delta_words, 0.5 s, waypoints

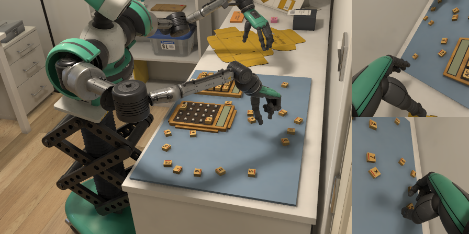R 225 757 1115, 9 98 -17, 78 4 63, 16, tips 15 25 125, 15 69 125, 7 43 74, -10 40 66, -22 39 59. L 265 701 1588, -2 100 0, -61 -1 80, 96, tips 15 12 123, 21 -106 124, 4 -106 125, -12 -107 122, -28 -104 102. Base. Camera 844, -5 55 84, 100 9 0

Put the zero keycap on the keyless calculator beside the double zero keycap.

R right 56 down 32 near 38 tipnear 2 cw 30 tipright 3 open 1t500500500i500501500m500500500r500500499l500500500 L right 0 B500500500
